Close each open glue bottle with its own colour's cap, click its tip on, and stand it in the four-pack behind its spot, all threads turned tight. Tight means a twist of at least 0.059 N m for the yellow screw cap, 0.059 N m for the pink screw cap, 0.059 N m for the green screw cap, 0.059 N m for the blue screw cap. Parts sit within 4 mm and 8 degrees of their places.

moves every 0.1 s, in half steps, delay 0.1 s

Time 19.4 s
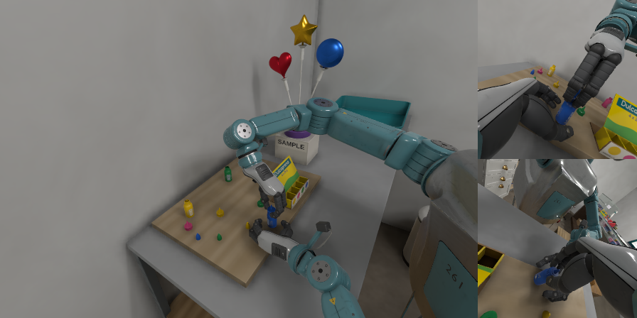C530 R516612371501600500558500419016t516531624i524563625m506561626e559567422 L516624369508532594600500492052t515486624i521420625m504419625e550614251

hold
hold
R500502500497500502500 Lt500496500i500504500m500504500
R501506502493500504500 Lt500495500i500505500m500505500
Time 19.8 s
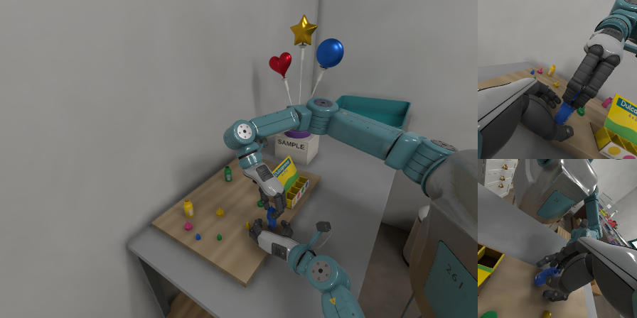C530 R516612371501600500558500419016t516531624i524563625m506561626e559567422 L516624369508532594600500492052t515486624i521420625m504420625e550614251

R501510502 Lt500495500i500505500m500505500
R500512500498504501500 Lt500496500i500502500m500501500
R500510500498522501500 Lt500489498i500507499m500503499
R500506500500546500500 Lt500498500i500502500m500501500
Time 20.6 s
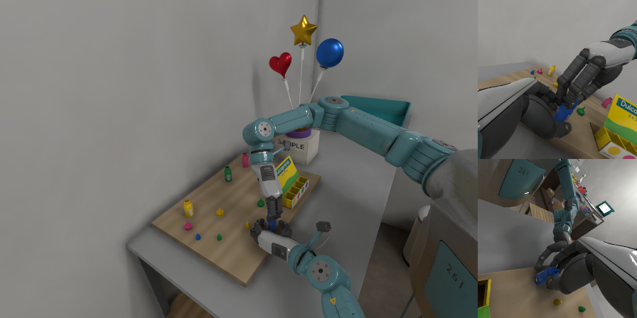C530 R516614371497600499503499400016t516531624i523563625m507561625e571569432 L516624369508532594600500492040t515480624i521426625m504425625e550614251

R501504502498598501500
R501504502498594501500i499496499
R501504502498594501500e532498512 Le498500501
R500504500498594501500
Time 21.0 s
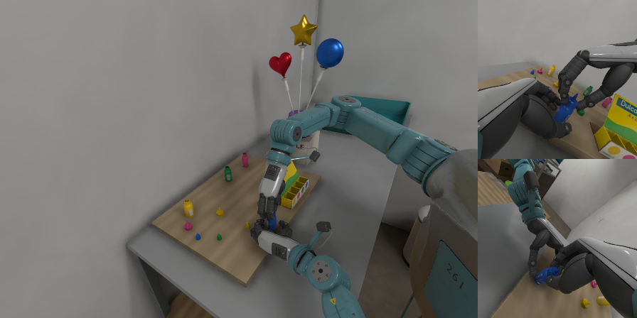C530 R516615371497600501438499422016t516531624i523563625m506561625e583572438 L516624369508532594600500492040t515480624i521425625m504425625e550614251

R502504499500594500500
R502504499500596500500
R500502500501598502500
R500502500501600502500e433454458
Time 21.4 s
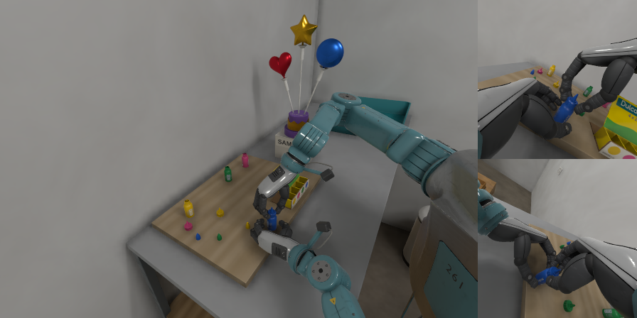C530 R516615371498600503402499479016t516531624i523563625m505561625e582569438 L516624369508532594600500492040t515480624i521425625m504425625e550614251

R500502500499592503500
R500502500501576502500
R500502500501550502500
hold
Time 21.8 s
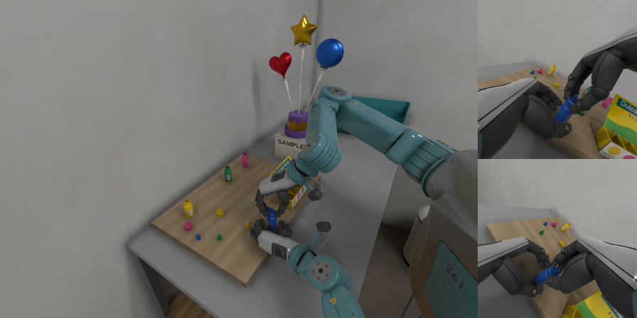C530 R517615371499600504408498538016t516531624i523563625m505561625e569561429 L516624369507532594600500492040t515480624i521425625m504425625e550614251

R500502500500506500500
hold
hold
Lt500495500i500504500m500505500
hold
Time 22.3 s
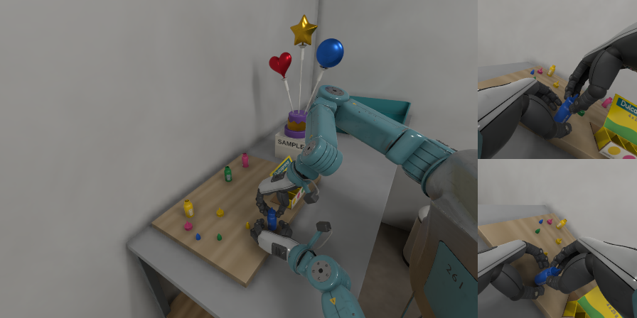C530 R517615371499600504410498544016t516531624i523563625m505561625e567560427 L516624369508532594600500492040t515480624i521425625m504425625e550614251

Li500504500m500505500
Lt500497500i500504500m500505500
Lt500497500i500504500m500505500
Lt500497500i500504500m500505500
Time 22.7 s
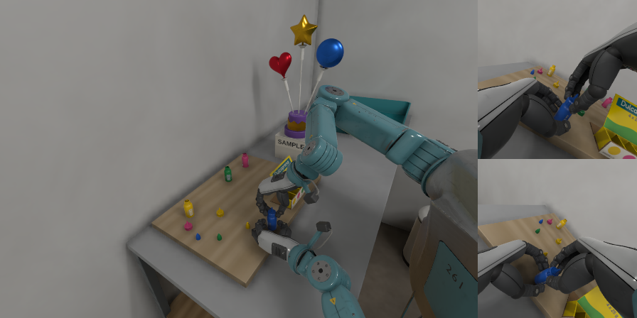C530 R517615371499600504410498544016t516531624i523563625m505561625e566560426 L516624369508532594600500492030t516475624i521430625m504432625e550614251

Lt499496500i500504500m500505500
Li500504500m500501500
Lt500501500i500504500
Lt500495499i500503499m500503499
Lt501484495i500508497m500507497
Lt502475492i499514495m500509496
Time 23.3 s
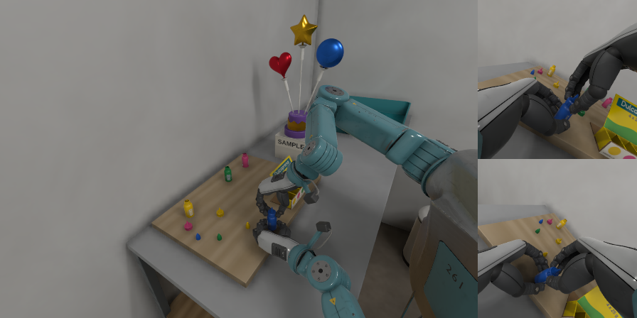C530 R517615371499600504410498544016t516531624i523563625m505561625e566560426 L516624369507532594600500492022t515473624i521435625m504436626e550614251

R498502501500508500500 Lt503475491i499515495m500509496
R500502500500522500500 Li499515495m500510497
R500502500502542499500e465482463
R499504498500568500500t500511497m501494498e452470443
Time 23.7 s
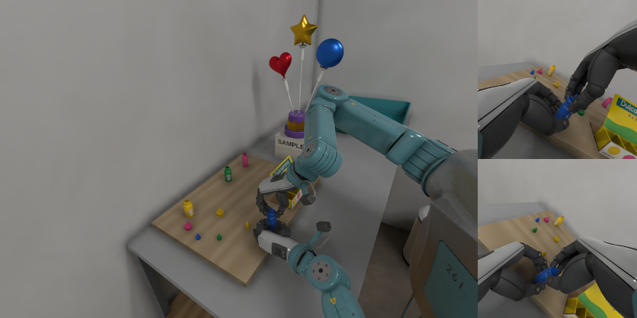C530 R517615371500600504415498553016t516531624i523563625m505561625e565559425 L516624369508532594600500492020t515471624i521436625m504437625e550614251

R499504498500586500500e448460427 Lm501510496
R500504500500594500500e457450423
R500504500500594500500t502510497m499492497e467450423
R500502500500588500500e472468434
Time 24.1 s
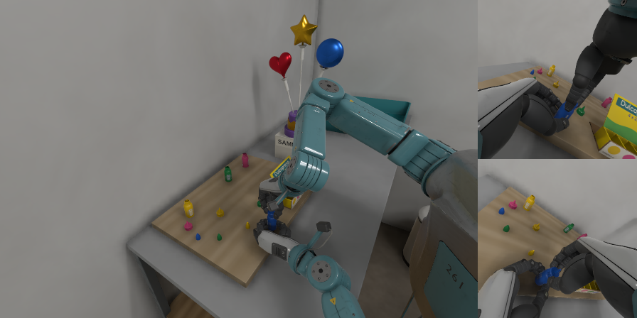C530 R516615371502600503462498592016t513532624i523562625m507562626e556551412 L516624369508532594600500492020t515471624i521436625m504437626e550614251

R500502500500576500500t505510498
R500502500500560500500e483490461
R500502500500540500500e493482468
Rt507510497i499495498m500495498
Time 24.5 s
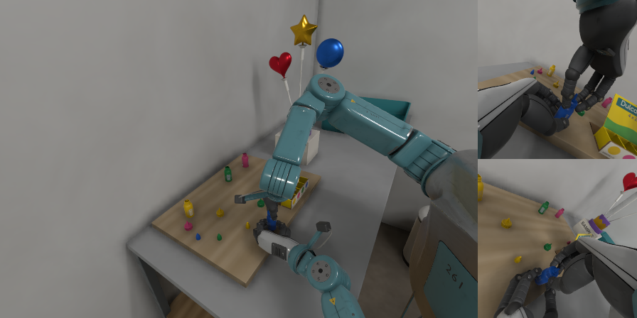C530 R517615371503600502511498599014t512532624i524564625m506558624e551546401 L516624369508532594600500492020t516470624i521435625m504437626e550614251

R498502501500504500500
R498502501i499493498m500499500
Lt500477492i500517494
Rt503504499i499496499 Lt500488497i500509498m500505498
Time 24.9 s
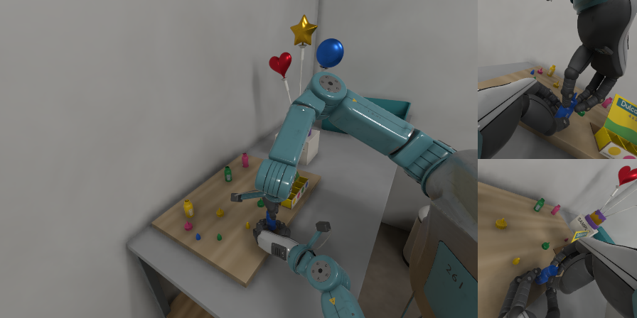C530 R517615371503600502516498599013t513533623i524564625m506557624e551544399 L516624369508532594600500492019t517470624i521435625m504437626e550614251

Rt500500501i499500500m500499500 Lt500501500i499500500m500501500
Rt500499500i500501500m500501500 Li499499500m500499500
Rt500499500i500502500m500502500 Lt500501500i500499500m500499500
Rt501498500i500502500m500503500 Lt500502500i500499500m500498500
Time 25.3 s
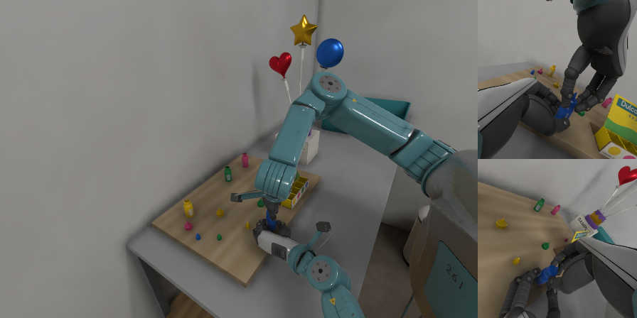C530 R516615371503600502516498599015t512532624i524566625m506558624e551544399 L516624369508532594600500492023t517472624i520433626m504435626e550614251

Rt501497500i500503500m500503500 Lt500503500i500498500m500497500
Rt502494500i500505500m500511500 Lt499509500i500492499m500490499
Rt502494501 Lt499509500i500491499m500490499
Ri500501500m500507501 Li501494500
